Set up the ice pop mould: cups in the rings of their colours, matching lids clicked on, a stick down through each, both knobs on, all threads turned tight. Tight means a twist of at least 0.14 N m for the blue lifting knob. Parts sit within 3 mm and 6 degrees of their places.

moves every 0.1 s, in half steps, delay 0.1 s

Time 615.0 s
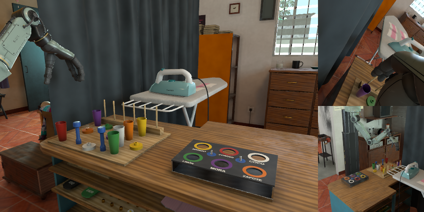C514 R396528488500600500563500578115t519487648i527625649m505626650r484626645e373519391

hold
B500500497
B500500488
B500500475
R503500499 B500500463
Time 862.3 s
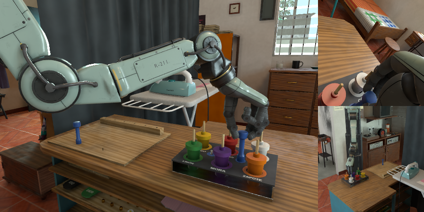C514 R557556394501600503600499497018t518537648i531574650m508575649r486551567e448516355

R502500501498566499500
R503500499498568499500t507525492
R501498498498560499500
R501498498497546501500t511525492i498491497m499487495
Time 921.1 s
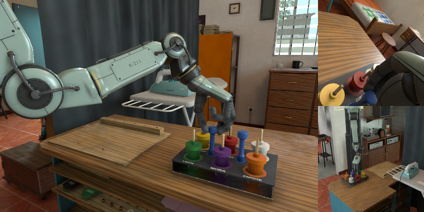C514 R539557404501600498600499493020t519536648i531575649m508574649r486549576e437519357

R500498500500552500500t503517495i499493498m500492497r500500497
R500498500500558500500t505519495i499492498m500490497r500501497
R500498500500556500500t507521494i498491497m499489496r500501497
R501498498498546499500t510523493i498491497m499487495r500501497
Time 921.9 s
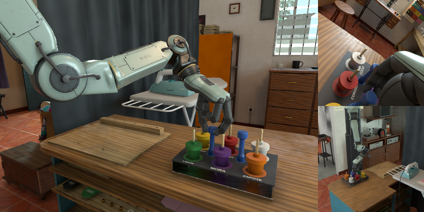C514 R539557404500600498579498439016t512538647i531572649m508574650r486551568e445514368

R500498500500502500500t516523493r500501499
hold
Rt517523492i497491497
R501498498500510500500
R500498500500520500500t518524492
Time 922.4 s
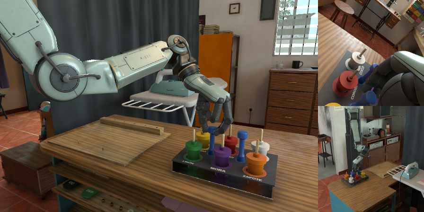C514 R539557404500600497579498438016t512538647i531573649m508574650r486552567e445514369

R500498500500532500500
R500498500500538500500t520524492i497490497
R500498500499534502500
R501498503499526502500
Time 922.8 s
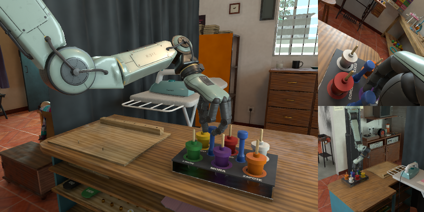C514 R539557404500600497563498423015t512539647i531574649m508572649r486552567e449511372

R503498503500516500500i497488496m499491496
hold
hold
Ri497486495m500495497
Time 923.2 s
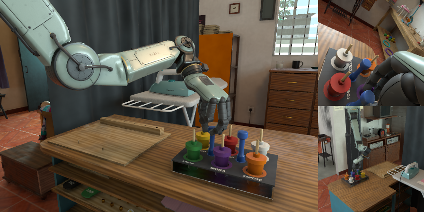C514 R538557404500600497556498417014t512539647i531575650m507569648r486552567e451509374

Rt513518495i498489496m500496498
R505496504t505506499i499496499m500499500
R505494504t500499500i500501500m500500501
Rm500501500
R505492504t501499500i500501500
R503486503i500501500m500501499
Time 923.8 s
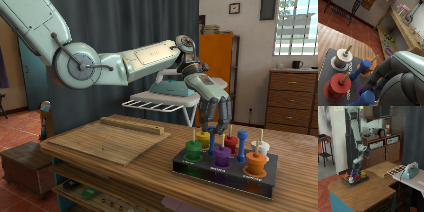C514 R539556404499600497556498417017t511537647i531576650m507570649r486552567e452508375

R503478503t502498500i500503500m500502499
R501462503t504494500i500506500m500508500r500498503
R500448500t506489500i500509500m501514500r500497507
R498442499t505489501i499510500m501514501r500497509
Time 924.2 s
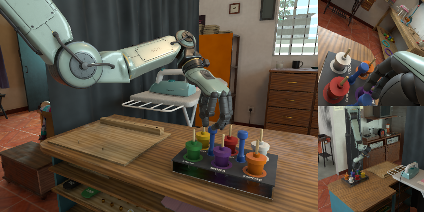C514 R539551404500600497556498417024t513534647i531579650m507575648r486551568e453508375

R500444500t504493501i499506500r500498507
R500458500r500500505
R500474500m500501501r500500503
R500490500r500500502
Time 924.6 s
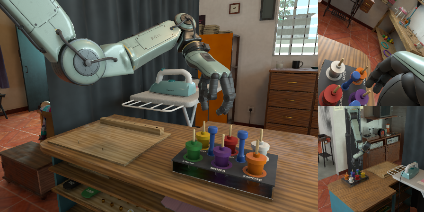C514 R539540404500600498556498417046t519524648i530588650m508588649r486548577e454506377

hold
R500500500r500500501
hold
hold
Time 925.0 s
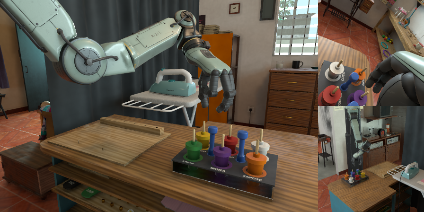C514 R539538404500600497556498417046t519524649i530588650m508589650r486548579e455506377

hold
hold
hold
hold
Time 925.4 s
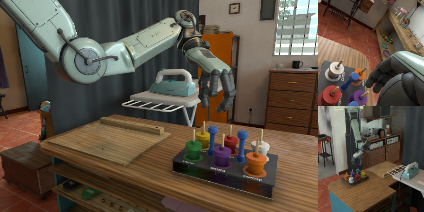C514 R539538404500600497556498417046t519524649i530588650m508589650r486548580e455506377

hold
hold
hold
hold
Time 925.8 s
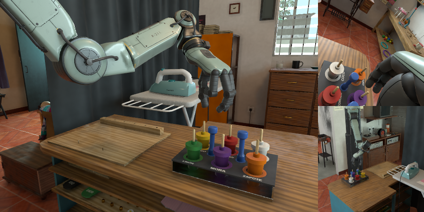C514 R539538404500600497556498417046t519524649i530588650m508589650r486548580e455506377

done
